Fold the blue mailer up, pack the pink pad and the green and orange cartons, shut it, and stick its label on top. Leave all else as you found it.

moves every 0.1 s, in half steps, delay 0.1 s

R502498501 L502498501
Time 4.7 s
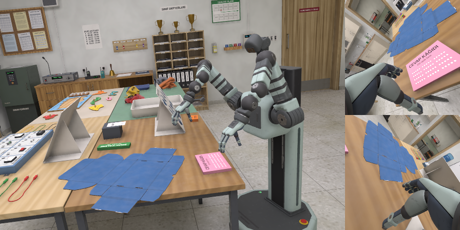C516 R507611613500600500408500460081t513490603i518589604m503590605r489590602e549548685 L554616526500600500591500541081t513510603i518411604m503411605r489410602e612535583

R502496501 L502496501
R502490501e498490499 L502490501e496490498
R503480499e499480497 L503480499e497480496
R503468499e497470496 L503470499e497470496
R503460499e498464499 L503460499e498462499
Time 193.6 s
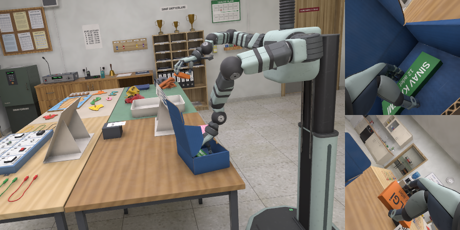C516 R512547620461591483417458463051t512508604i517574608m504570606r490571602e594506693 L524636550503600501595497530069t513502605i518420606m503420605r490420602e560533520

L504462497r500499500
L504426500
L509406500
L519404503
L535404507
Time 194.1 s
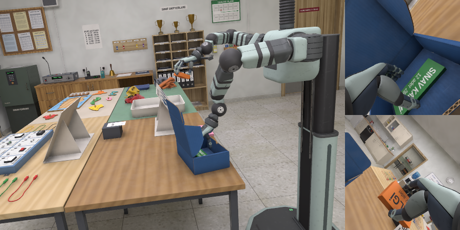C516 R512547620461591483417458463051t512508604i517574608m504570606r490571602e594506693 L525623550503600501595497530070t512502605i518420606m503419605r490419602e559523517

R506500492 L547406509500502500500
R511514474502502496500 L546402502500506504500
R518530453505502491500 L536400488499510506500
R525546432505502487500 L516410466499514511500e526414464
R531556417505504487500 L495424450500518516500e532426445
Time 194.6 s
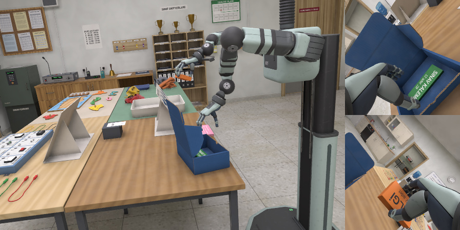C516 R514550616464592484416461464051t512508604i517574608m504570606r490571602e590503690 L535597551500600501597500526070t512502605i518420606m503419605r490419602e561503515

R535564410506504485500t500515499m500487497 L486430445500520516500e537444422
R533564409506504485500 L484432446500520516500e544460406
R534562411506504485500 L483432448499520518500e552470399
R535562414506504485500 L483432448499520518500e563482391
R536562412506504485500 L483432448499520518500e574496383
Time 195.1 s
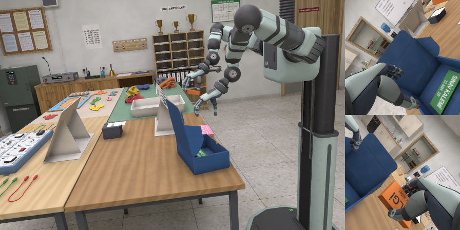C516 R522567594477597490410475465051t512508605i517574608m503570606r490571602e568496668 L531579538485599502599515508070t512502605i518420606m503419605r490419602e572488494

R536562412506504485500 L483434448499518518500e580514384
R534562411506504485500 L484434446499520518500e590524392
R533564413507504483500 L484434449500520516500e593530402
R534566416507504483500 L484432450499520518500e592538418
R530566419506504485500 L481434451498520517500e583544433
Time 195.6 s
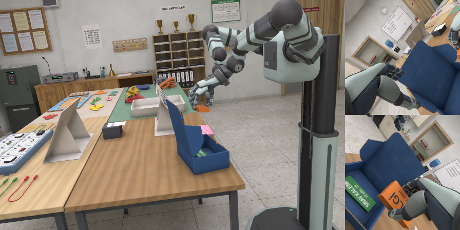C516 R530584571491600496406490468051t512508605i517574608m503570606r490571602e555499634 L525561524471595506595530491070t512502605i518420606m503419605r490419602e594491465

R521570423505504487500 L483440455499518515500
R506578429504502488500 L484446462500516513500
R483586448504502493500 L491464475500512509500
R463588464502502496500 L495480488499506506500
R459584480e504572475 L498490499
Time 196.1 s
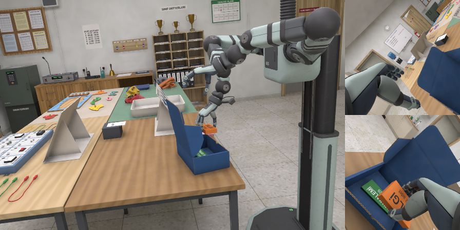C516 R533605551502600501405503470051t513508605i517574608m503570606r490571602e553514610 L521547513460591511588542476070t512502605i518420606m503419605r490419602e611500453

R464578490
R479566498
R491556500
R496554503
R499550502
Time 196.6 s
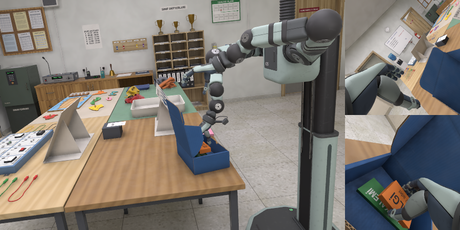C516 R525625547503600501404504471051t513508605i517574608m503570606r490571602e555529605 L520546512459590511587543476070t512502605i518420606m503419605r490419602e612501453

R499530502
hold
hold
R503500504
hold
hold
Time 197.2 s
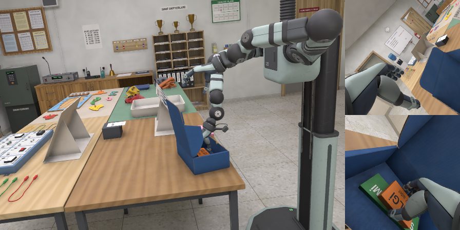C516 R525632547503600501404503471051t513508605i517574608m503570605r490571602e556535603 L520546512459590511587543476070t512502605i518420606m503419605r490419602e612501453

hold
L503498504
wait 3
Rt499508500m501494499r500499500
Rt499500500m500499500r500499500
Rt500499500i500501500m500501500r500501500
hold
Rt500499500i500502500m500501500r500502500
Ri500502500m500501500r500502500
Rt500495500i500504500m500505500r500506500
Rt500490500i500508499m500512500r500511500
Ri500509498m500510500
Ri500508498
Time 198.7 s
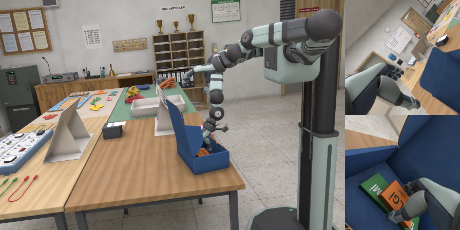C516 R525632547503600501404503471068t513499605i517581607m503580606r490580602e556535603 L520546512459590511587543476070t512502605i518420606m503419605r490419602e612501453

R504478502i500506498
R505444503
R511416506 L503498504
R522406510e489440524
R535406514i500501500e491438525
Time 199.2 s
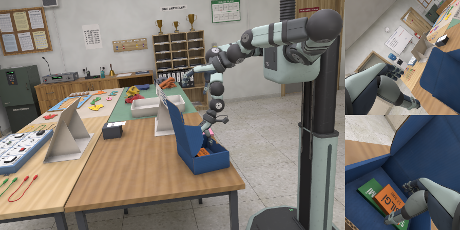C516 R526620548503600501404503471076t513496605i517586605m503583606r490583602e554527605 L520546512459590512587543476070t512502605i518420606m503419605r490419602e612501453

R547408523e494436524
R543412534498498504500i501500500
R527414551496498507500i500499500
R504418568497498510500i500498500
R487426579496496512500i500498500
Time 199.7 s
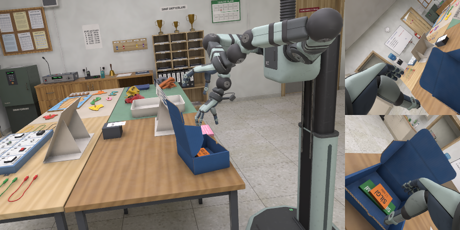C516 R535596557499600499405499470076t513496605i518585605m503583606r490583602e553510615 L520546512459590512587543476070t512502605i518420606m503419605r490419602e612500453

R477432585495496513500e508456604
R474436586494496515500i500499500
R473436583494496515500
R473436583494496515500
R473436583494496515500
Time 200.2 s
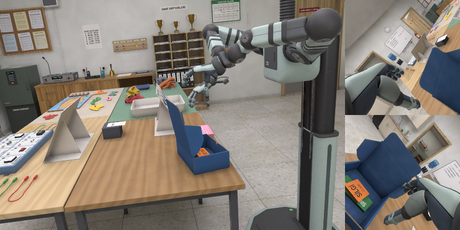C516 R528579578486599494407485467075t513496605i518583605m503583606r490583602e556497641 L520546513459590511587543476070t512502605i518420606m503419605r490419602e612501453

R473436585496496516500e556502625
R473436585494496515500e567512624
R473436585494496515500e576520616
R473436585494496515500
R473436585494496515500
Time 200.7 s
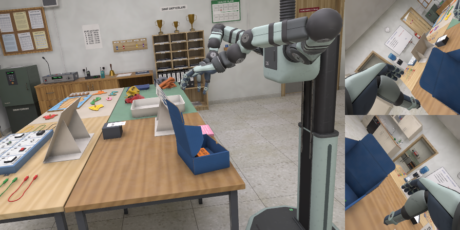C516 R520562600473596489411470464075t513496605i517583605m503583606r490583602e572497673 L520546513459590511587543476070t512502605i518420606m503419605r490419602e612501453

R471436584494496515500
R472438582493496517500
R478450566495496513500
R491474534
hold
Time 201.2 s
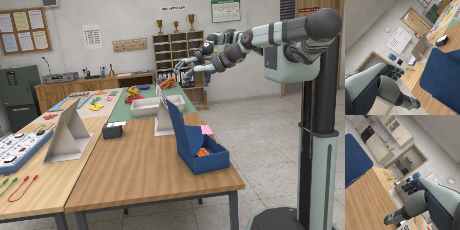C516 R513547619461591482417458463075t513496605i517583605m503583606r490583602e593506692 L520546513459590511587543475070t512502605i518420606m503419605r490419602e612501453

hold
hold
hold
Lt504497501i500497499
Lt527481500i501486496m500492500r500497500
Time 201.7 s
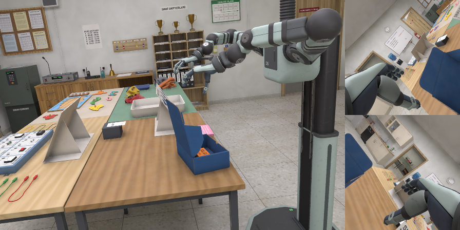C516 R513547619461591483417458463075t513496605i517583605m503583606r490583602e594506693 L520546513459590511587543476070t512502605i518420606m503419605r490419602e612501453

Lt546459489i503475489m500476497r499488498
Lt545439473i504469482m500465490r497471490
Lt517431461i504473480m500462482r496466483
Lt491444465m500477487r497476486
Lm500487490r498487488
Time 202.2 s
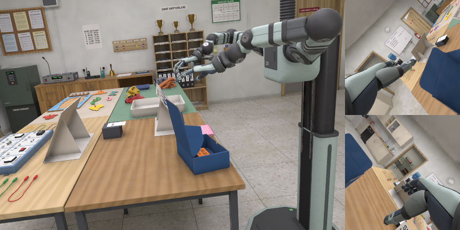C516 R513547619461591483417458463075t513496605i517583605m503583606r490583602e594506693 L520546513459590511587543476040t565435576i522385586m503379593r486388591e612501453

Lt487488494i500497497m500495495r499494493
Lt493496499
Li500499499 B500496501
B500485503
Lt501500500 B499470505
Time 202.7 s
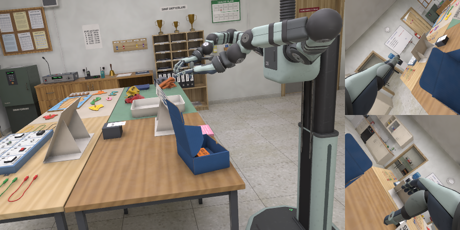C516 R513547619461591483417458462075t513496605i517583605m503583606r490583602e594506693 L520546513459590512587543476025t547413563i522380581m503371586r485379582e612501453

B498457507
Lt499500500 B498449509
B499448509
Lt497499500 B499452509
Lt495498500 B499463507
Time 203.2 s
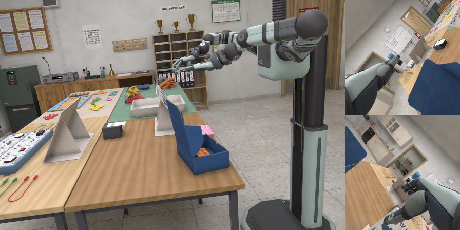C516 R511547641462590481418457461075t513496605i517583605m503583606r490583602e590506714 L521545535458590510588543478026t547413562i522379581m503371586r485379582e613500474

Lt498499500 B499477505
Lt501500500
Lt503501500
L504500493
hold
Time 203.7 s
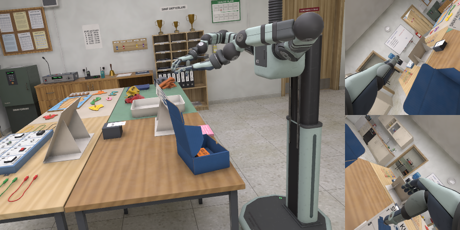C516 R510547645462591481419458459075t513496605i517583605m503583606r490583602e587505723 L521546540458590510588543479025t547413563i522379581m503371586r485379582e616501484

Lt501500500
hold
hold
hold
Lt499499500
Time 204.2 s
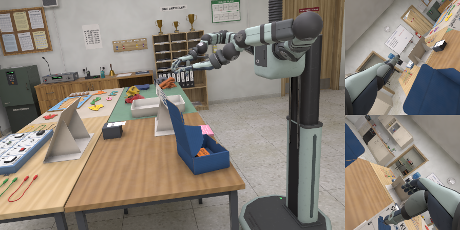C516 R509547646462591481419458459075t513496605i517583605m503583606r490583602e588506723 L521546541458590510588543479026t548413562i522379581m503371586r485379582e615501484

hold
Rt500498500i500502500m500502500r500502500 L504500502
R506514506497512496500t500495499i500505499m500505500r500506500 L508512515495506497500
R511532508493526492500t500494499i500506499m500506500r500506500 L513528532488512493500
R514542508492534489500r500505500 L514538542483516489500
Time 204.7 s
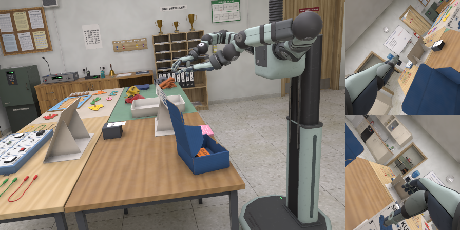C516 R510549647463591482416459465081t513493604i518586605m503586606r490587602e587506723 L522548542460591508588541476025t547413562i522379581m503371586r485379582e614500484

R514544508493536487500 L515542544482518488500
R514542508491536486500 L516542543483518489500
R514542508490536488500 L517540541482518491500
R516542509492536489500 L518540543482518491500
R516542509493536487500 L518540543483518489500
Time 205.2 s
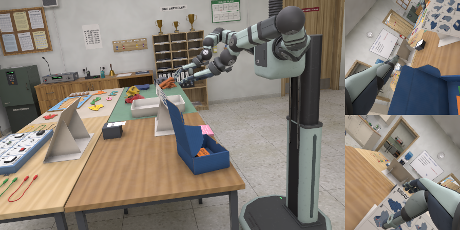C516 R513561649468594486405467497081t513490603i518589604m503589606r490590602e579502717 L526559553470595498586527456025t547413562i522379581m503371586r485379582e604495490

R514542508491536486500 L516540543483518489500
R512542507490536488500 L516540543483518489500
R514542508492536489500 L516540543483518489500
R516544509492536489500e454482430 L516540543484518491500
R514542508490536488500e461474425 L516540543484516491500
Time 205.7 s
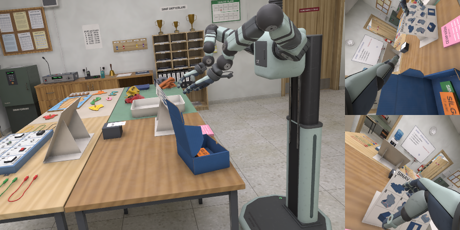C516 R517573651475596488407479530081t513489603i518589604m503589606r490590602e567496702 L529570564479597487579510440025t547413562i522379581m503371586r485379582e590490501

R514542508491536486500e467472421 L518540543483516489500
R514542508491536486500e472480426 L518540543483518489500
R515544510490538488500e474494434 L518542543482518491500
R515542510492536489500e478500443 L516540543482518491500
R513542509493536487500e480512457 L518540543483518489500
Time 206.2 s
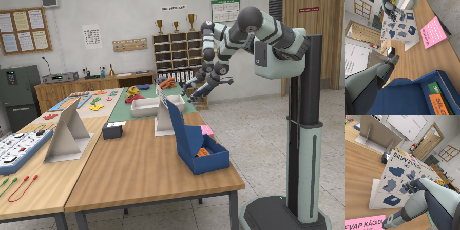C516 R520584654482597487420493560081t513489603i518589604m503589606r490590602e558491684 L533581575484596475569493428025t547413562i522379581m503371586r485379582e577489516

R514544508491536486500e481524472 L518542543483518489500
R516544509490536488500e483530482 L516540543482518491500
R515544510490536488500e485532490 L516540543482518491500
R515542510491536486500e486534492 L518542543482518491500
R514542508493536487500e487536495 L518542543483518489500
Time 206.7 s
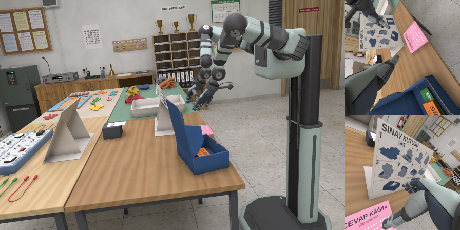C516 R523596656488598484444507583081t513489603i518589604m503589606r490590602e554496676 L537593586489592462555474421025t547413562i522379581m503371586r485379582e567493534

R514542508492534489500e488534496 L518542543485516490500
R515542510492534489500e491536504 L517542541484516491500
R515542510490536488500e492536502 L517540541482518491500
R515544510491536486500e493538505 L518542543482518491500
R513542509493534487500 L517540541482518491500
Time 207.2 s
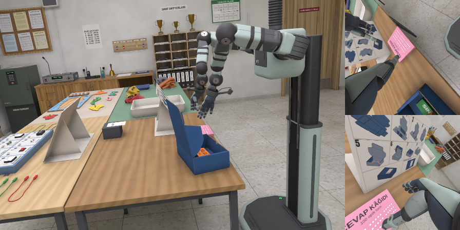C516 R526608658493598479475518595081t513489603i518589604m503589606r490590602e551505676 L541604597490586450539457419025t547413562i522379581m503371586r485379582e562500554

R511528506495524493500 L513528527489512494500
R506510501
L503500499500500500500
L502498496
hold
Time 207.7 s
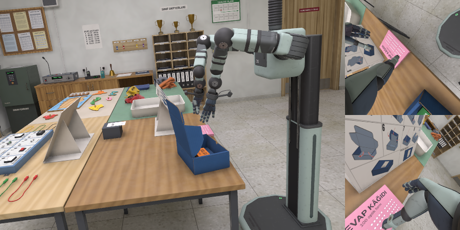C516 R528613659495597477489522597081t513489603i518589604m503589606r490590602e550510677 L543609602490583444532450420025t547413562i522379581m503371586r485379582e562505564

hold
hold
hold
L503500495
hold
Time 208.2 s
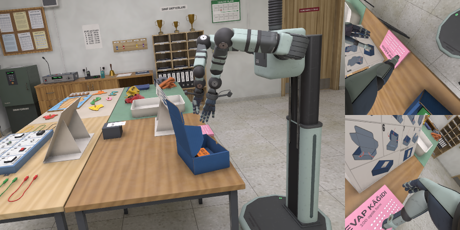C516 R528613660495597477489522597081t513489603i518589604m503589606r490590602e550510677 L543609602490583444532450420025t547413562i522379581m503371586r485379582e562505564

hold
hold
hold
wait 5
R504542502501502498500 L501540503500502500500
R505582507501504498500 L498578508500504500500e491570516
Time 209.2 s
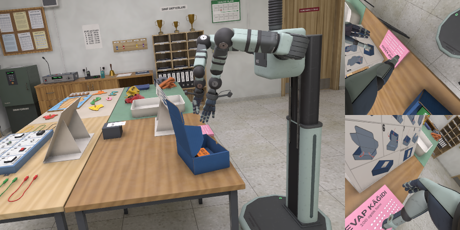C516 R528613659495597477489522597081t513489603i518589604m503589606r490590602e550510677 L542609601490583445532450420025t547413562i522379581m503371586r485379582e562505564

R505590507 L498588508
R503570504 L497570505502502501500e494570506
R504554500e498530490 L501556503502502501500e498562495
R505542498e500538487 L504542497e498550495
R504524497 L504524497
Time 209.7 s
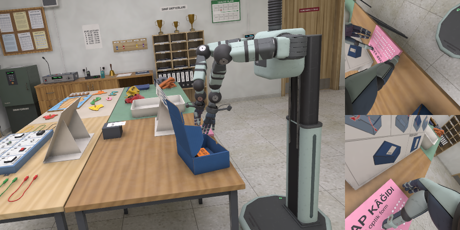C516 R528633661496597477491522597081t513489603i518589604m503589606r490590602e548524673 L541629603489583445530450419025t547413562i522379581m503371586r485379582e560522567

R503508499500502500500
hold
L503498499
Rm500501500
hold
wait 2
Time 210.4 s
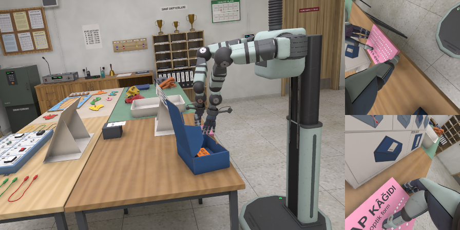C516 R528635661495597478491522597081t513489603i518589604m503589605r490590602e548527672 L542631603489583445530450419025t547413562i522379581m503371586r485379582e560525567

Rm500502500
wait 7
Rm500502499
hold
R504500497 L502498501
R503498490m500502500 L501498507
R504498484 L500498513
R502498483 L501500514
R503498486 L502500513
R502498488m500499501 Lm501498498
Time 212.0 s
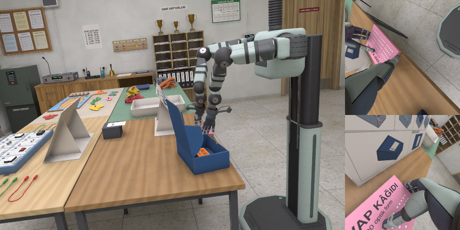C516 R529635659496597478491522597081t513489603i518591603m503592605r490591602e548527671 L541631605489583445530450419024t547413562i522380582m503373588r485379582e561526568

Ri500496502m500498501r500498500 Lm501498497
Ri500494502m500496501
Ri500493503m500495501r500496501 Lm501497496
R502498492i500493503m500495501 Li501497497m502495494
Ri500493503m500495501 Li501496496m502494493
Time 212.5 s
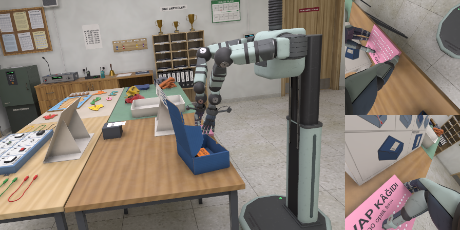C516 R529635659495597478492521597081t513489603i518592603m503592605r490591602e548528670 L541631606489583445530450419021t547413562i522382584m503376590r485379582e561526569

Ri500493503m500495501r500497501 L503498504i501496495m502493493
R502498488i500492503m500495501 L502498508i501497496m502493492
R503498486m500495501r500497501 L502498513i501495494m501493492e501514498
R504498484i499491503m500494501 Lm501492490e500512496
Li500494493
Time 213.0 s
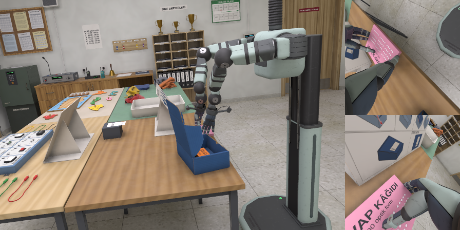C516 R529635659495598478492521597081t513489603i518591603m504592605r490591602e548528670 L541631606489582444530449419021t547413562i523382584m504376590r485379582e561527569

Ri499490503r500496501 Li500494492m501490489
Rm500493500 Li500493491m501490489
Ri499489503 Li500495492m501490488
Li500495492m500489487
Rm499492501 Lm500489486
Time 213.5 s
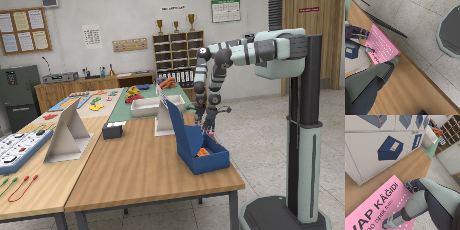C516 R529635659495598479491521597081t513489603i518591603m504591604r490591602e548528670 L541631605489582444530449420022t547413562i523381583m504375590r485379582e561527568

Ri499489503r500496501 Li499495494m500488485
R501492485i499488504 L504490514i499495494m500488484
R501482485m500491502r499495502 L504478514i499495494m500488483
R501464485 L501460514
R504448484i499487504 L500444513m500488483
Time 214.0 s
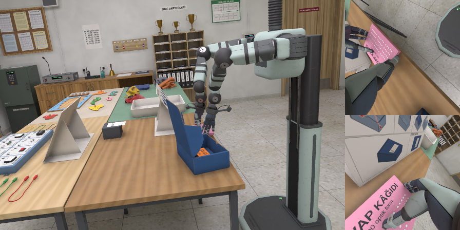C516 R528633659495598479491521597081t513489603i518590604m503590605r489590602e548526670 L541629605490581443530448420023t547413562i523380581m504373589r485379582e561526568

R503436481r500496501 L502434513m500488481
R505434478 L504428509i499495494m500487481
R506432467 L505426498m500487480
R507428454496498500500 L508422486m500486478
R510426439e502442467 L510422473e503442447
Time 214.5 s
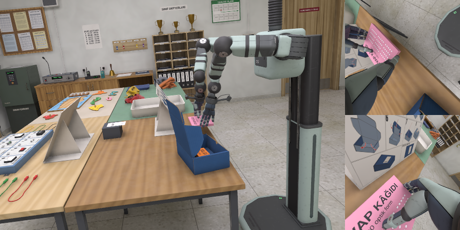C516 R529617656495598479491521597081t513489603i518590604m503590605r489589603e549515673 L542613603490581443530447420024t547413562i523380581m504373588r485379582e560514565

R513428430r500497500e505438453 L512422465506500501500e504446437
R515430426e508434443 L513424459m500488481e511444433
R515432426496498500500m500492501e514436444 L513424459508498502500
R515432426e519438440 L513426459m500487479
R516434424496498498500i499487503e520446445 L514428457i499495495m500487481
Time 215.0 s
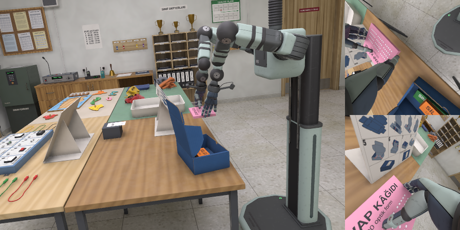C516 R531599643495598479490521597081t513489603i518590604m503590605r489590602e551498663 L545595589490581442532448421023t547413562i522380581m504374588r485379582e562499550

R516440420496496498500i499487504 L514434453506500501500
R516448415r501497501 L514442448m500486480
R517462409m500491501e524472426 L516456441506500501500i499495493
R520478404496498500500 L519472435
R518492419i499486504 L515484451508500502500
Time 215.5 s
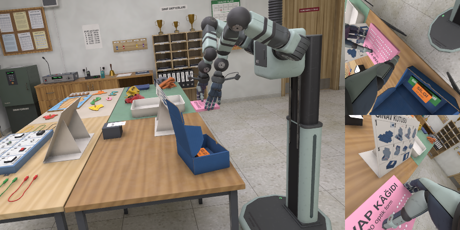C516 R534586625496598479489521597081t513489603i518590604m503590605r490590602e556487649 L549582571491581442532447421024t547413562i522379581m504374587r485379582e570487532

R512498452r500497502 Lm500486480
R506500480 L500492513i500495494m500485479
Ri499485504
Rm499490501r500496501 Lm500486480
L499492518i500495492m499486477
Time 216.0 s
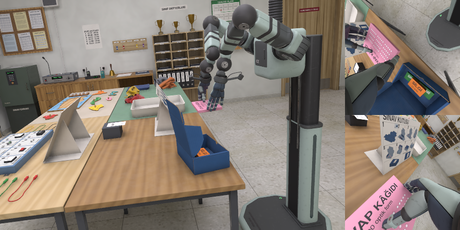C516 R535585619496598479489521597081t513489603i518590604m504590605r490591603e558486642 L550582565492581442533447422024t547413562i523379581m504373588r485379582e574486524

Ri499485504
Rm500490501 Li499495493
Ri499485504 Li499496494m499487479
Ri499485504m500490501 Li500495493m499487479
Rr499496500
